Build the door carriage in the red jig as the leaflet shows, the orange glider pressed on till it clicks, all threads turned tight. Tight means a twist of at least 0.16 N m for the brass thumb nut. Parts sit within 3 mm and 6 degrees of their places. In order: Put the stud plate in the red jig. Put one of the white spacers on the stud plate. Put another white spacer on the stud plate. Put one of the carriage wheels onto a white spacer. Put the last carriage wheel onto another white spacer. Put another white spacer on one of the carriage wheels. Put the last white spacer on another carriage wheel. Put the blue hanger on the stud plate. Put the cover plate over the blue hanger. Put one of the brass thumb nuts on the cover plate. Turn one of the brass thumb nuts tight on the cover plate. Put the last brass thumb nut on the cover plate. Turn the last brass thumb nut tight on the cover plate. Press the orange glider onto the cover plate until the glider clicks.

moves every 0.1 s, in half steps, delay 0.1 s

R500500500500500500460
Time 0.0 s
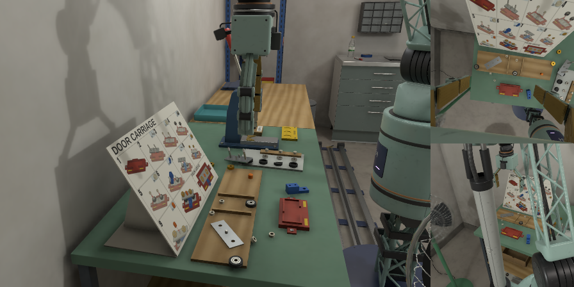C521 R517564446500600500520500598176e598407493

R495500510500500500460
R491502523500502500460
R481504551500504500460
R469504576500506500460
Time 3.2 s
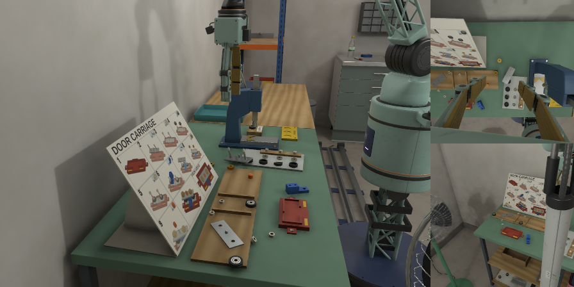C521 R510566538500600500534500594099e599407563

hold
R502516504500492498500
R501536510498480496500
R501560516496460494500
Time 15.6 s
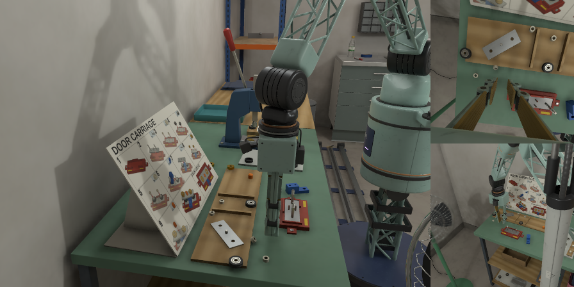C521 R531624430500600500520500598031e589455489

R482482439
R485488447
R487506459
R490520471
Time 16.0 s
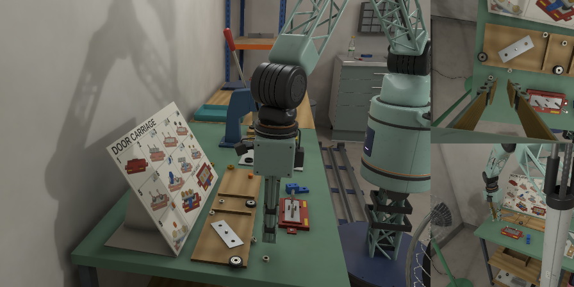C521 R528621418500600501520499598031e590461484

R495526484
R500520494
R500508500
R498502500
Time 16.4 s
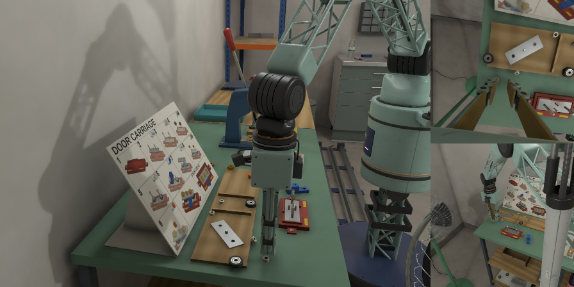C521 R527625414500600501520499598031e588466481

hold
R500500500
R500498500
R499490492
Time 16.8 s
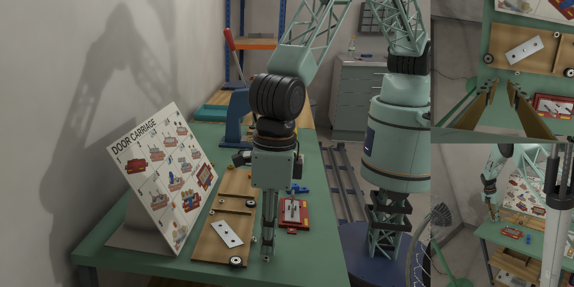C521 R527625414500600500520500598031e588466481

R497482484
R495488478
R493500478
R495514486
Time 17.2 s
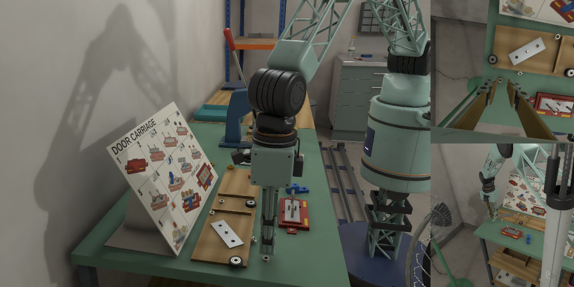C521 R526623411500600500520500598031e589466480

R498516494
R500512500
hold
R500500500
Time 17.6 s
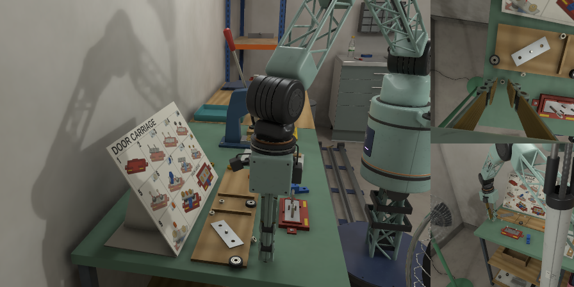C521 R525626409500600500520500598031e588469479

hold
hold
hold
R500510500
R500520500
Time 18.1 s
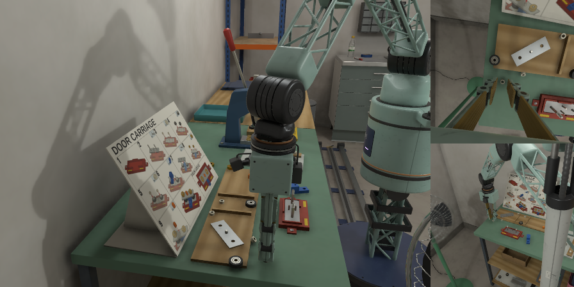C521 R525626409500600500520500598031e588469479

R500522500
R500514500
R500508500
R500506500
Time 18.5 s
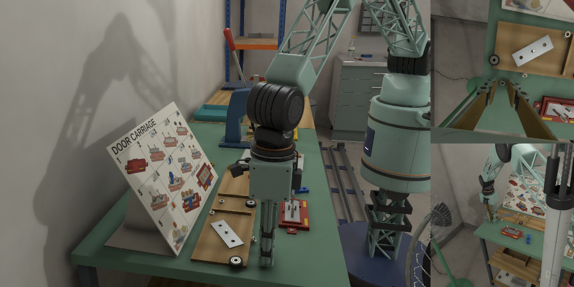C521 R525629409500600500520500598031e587471478

hold
R500500500500500500476
hold
hold
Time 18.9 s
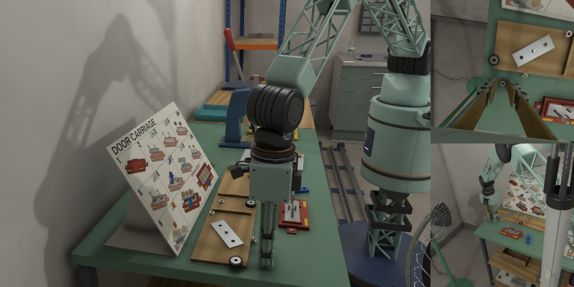C521 R525630409500600500520500598029e587472478

hold
hold
hold
R500498500
R502486502
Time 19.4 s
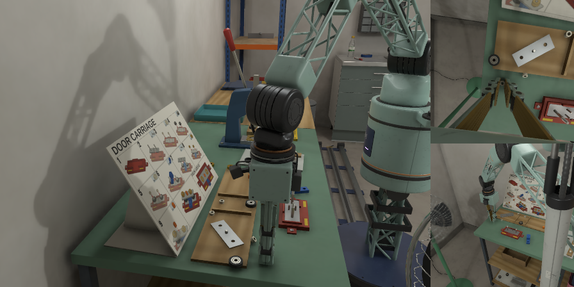C521 R525630409500600500520500598014e587472478

R505472508
R516460529
R531456552
R543456575
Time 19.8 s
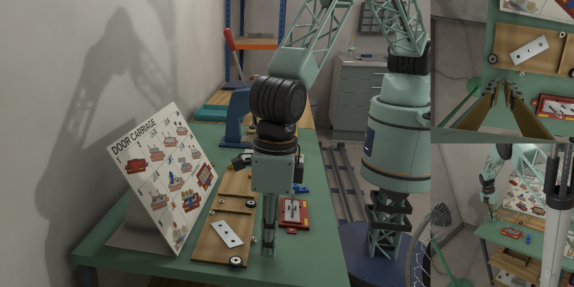C521 R527625412499600500520500598014e589466480

R551456585
R554458592
R554458594
R550460589
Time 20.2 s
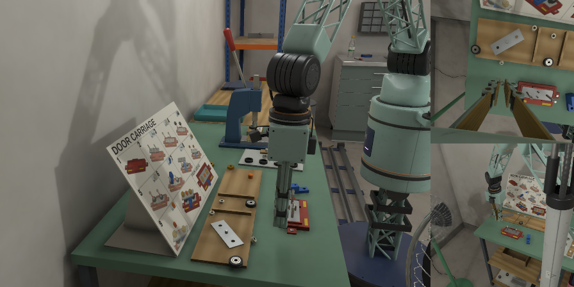C521 R537616429498600498520503598014e595447491

R547466579
R536484560
R525506544
R513522523
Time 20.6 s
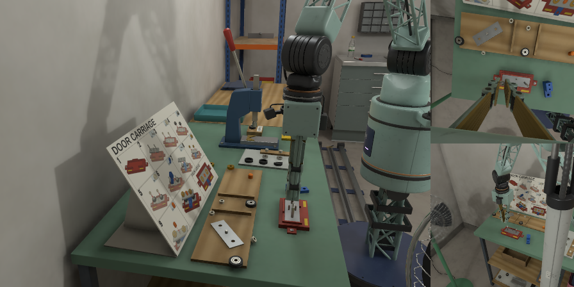C521 R547609445498600498520502598014e601434501

R503524508
R500514500
hold
hold
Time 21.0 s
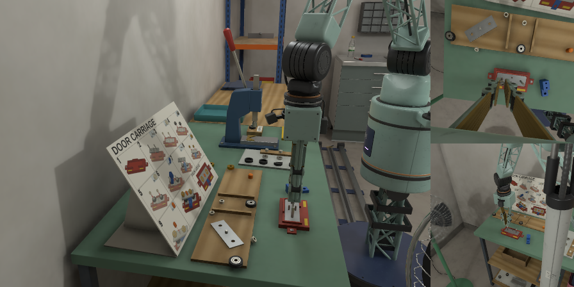C521 R549613448500600500520500598014e600435500

hold
hold
R498502500
R498506500
R500508500
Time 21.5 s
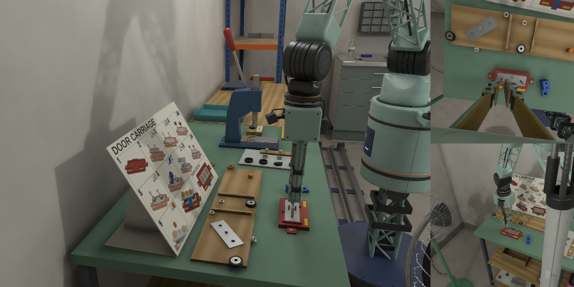C521 R548613448500600500520500598014e600435500

R500508500
R500508500
R500508500
R500508500502500498500
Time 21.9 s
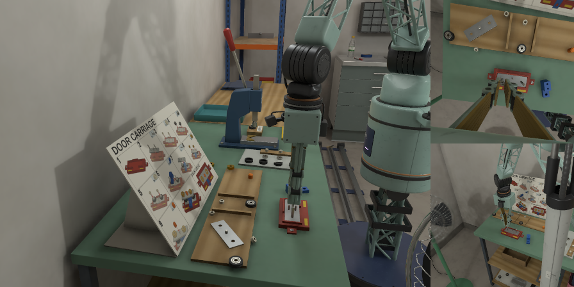C521 R548615448500600500520500598014e599437499

R500508498506500498500
R498512498508500499500
R498512498506500500500
R498510498
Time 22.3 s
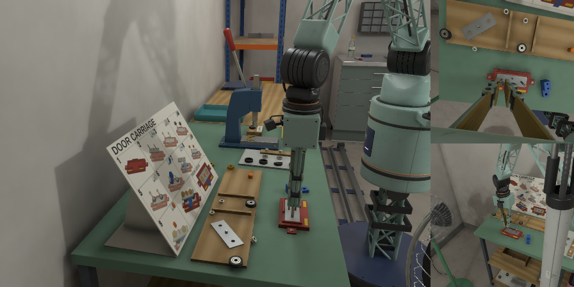C521 R548617448501600504520496598014e598439497

R500508498
R502506502496500502500
R502504504492500501500
R502504504492500501500
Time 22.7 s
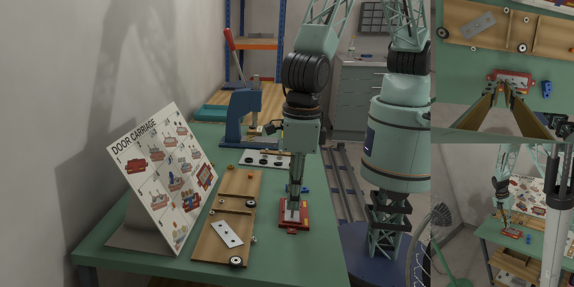C521 R548619448501600504520496598014e597440496

R500508500
R500510500
R498512500
R500510500
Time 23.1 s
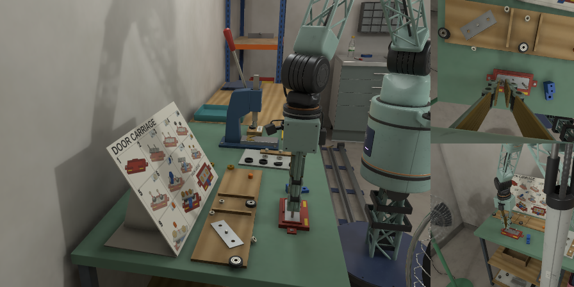C521 R548620448500600501520499598014e597440497

R500510500
R500510500
R500510500
R500510500
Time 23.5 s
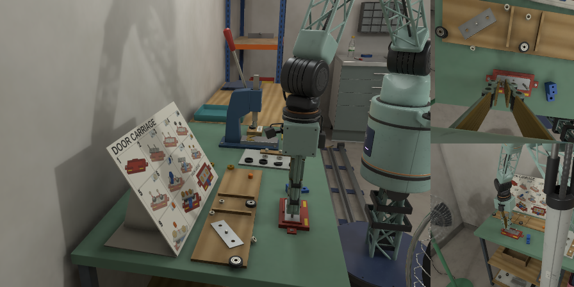C521 R548622448500600501520499598014e596441496

R500510500
R500512500
R500512500
R500510500
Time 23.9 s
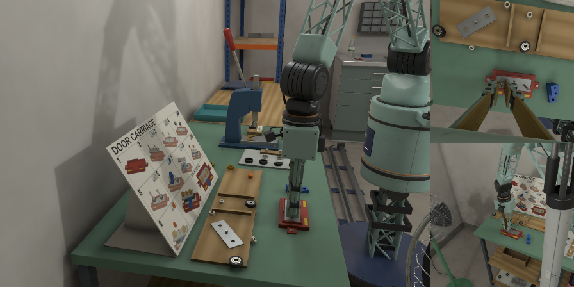C521 R548625448500600501520499598014e595443495

R500508500
hold
R500504500
hold
hold
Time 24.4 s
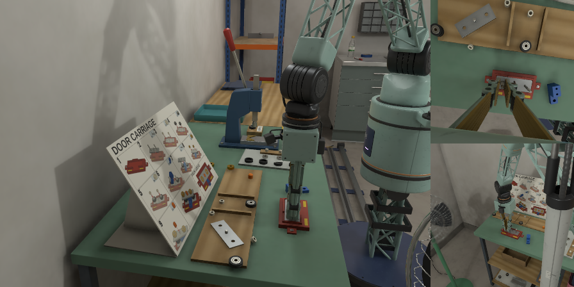C521 R548626448500600501520499598014e595444495

R500502500
R500500500498500500510
hold
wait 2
R500496500
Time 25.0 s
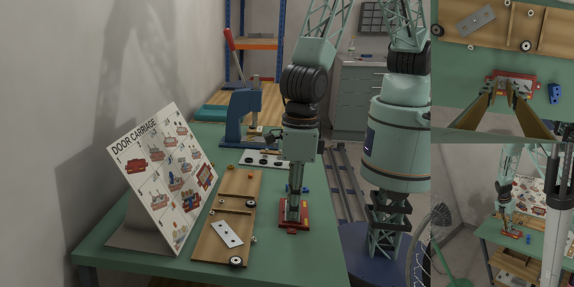C521 R548626448500600500520500598024e595444495

R500484500
R500470500
R500454502
R496448502
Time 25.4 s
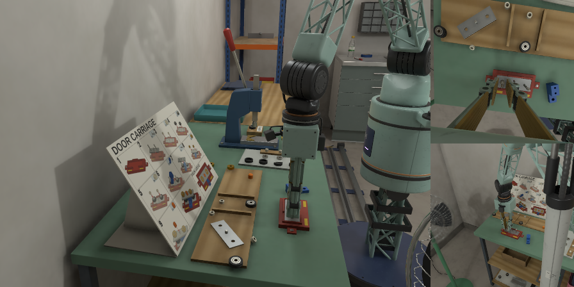C521 R548623448500600500520500598024e596441496

R479456509
R457476519
R432498532
R415506539500500500507
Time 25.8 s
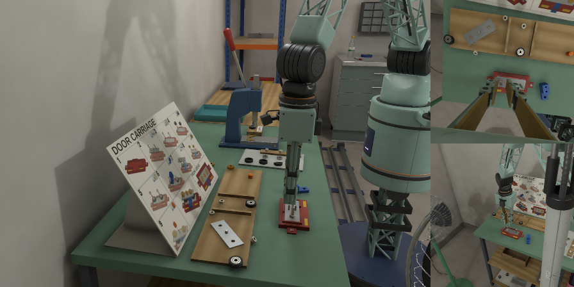C521 R544614450500600500520500598024e597437501

R405512542
R403512544
R405510544
R407510544
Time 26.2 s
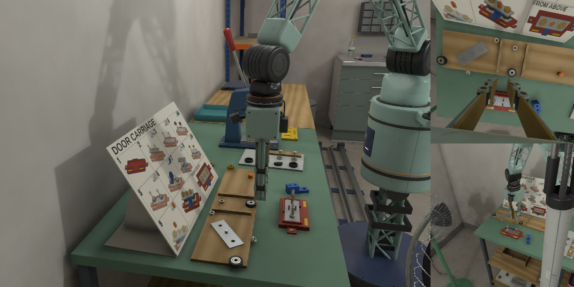C521 R525616459501600500520500598031e585442507

R411512541
R418512537502500502500
R436520528
R457526519
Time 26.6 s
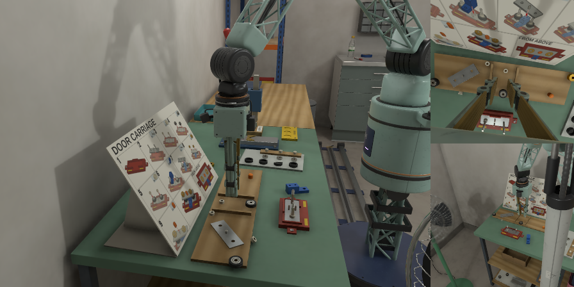C521 R506618468502600500520500598031e574449513

R481528511
R494520504
R500510498
hold
